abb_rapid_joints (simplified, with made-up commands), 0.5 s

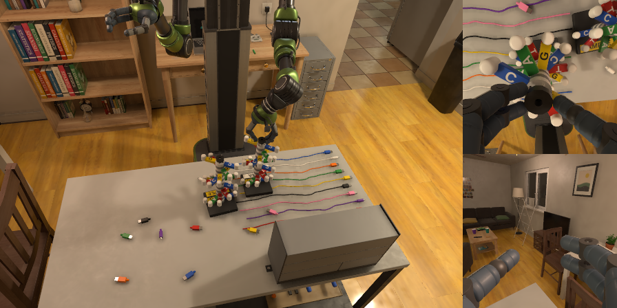R joints 29 8 141 35 -71 68, 569 -438 1457, 81 -58 -3, -57 -81 14, 44, tips 0 -31 146, 12 30 147, -12 30 146. L joints -15 40 52 39 -89 93, 659 -5 1044, 0 1 -100, -20 -98 -1, 26, tips 0 23 144, 12 -21 146, -12 -21 146. Torso joints 822. Base. Camera 1475 -298 1837, -68 15 -72, 19 98 2
T_ROB_R: MoveAbsJ [28.5,8.3,141.1,34.6,-70.5,67.7], v10, fine, tool0;
T_ROB_R: g_MoveTo 44.0;
T_ROB_R: Set_thumb [0.0,-31.0,145.6];
T_ROB_R: Set_index [11.5,30.3,146.6];
T_ROB_R: Set_middle [-11.5,29.9,146.3];
T_ROB_L: MoveAbsJ [-15.0,39.7,51.5,39.4,-89.0,93.4], v10, fine, tool0;
T_ROB_L: g_MoveTo 26.3;
T_ROB_L: Set_thumb [0.0,22.6,143.9];
T_ROB_L: Set_index [11.5,-21.1,146.3];
T_ROB_L: Set_middle [-11.5,-20.5,145.8];
Set_torso [822.1];
Set_base [0.0,0.0,0.0];

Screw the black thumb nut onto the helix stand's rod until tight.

T_ROB_R: MoveAbsJ [28.4,8.3,140.9,34.5,-70.4,67.6], v10, fine, tool0;
T_ROB_R: g_MoveTo 44.2;
T_ROB_R: Set_thumb [0.0,-31.2,145.8];
T_ROB_R: Set_index [11.5,30.5,146.6];
T_ROB_R: Set_middle [-11.5,29.7,146.2];
T_ROB_L: MoveAbsJ [-18.9,27.9,71.3,15.4,-61.8,155.5], v200, fine, tool0;
T_ROB_L: g_MoveTo 26.1;
T_ROB_L: Set_thumb [0.0,23.7,145.4];
T_ROB_L: Set_index [11.5,-19.4,146.3];
T_ROB_L: Set_middle [-11.5,-20.1,146.3];
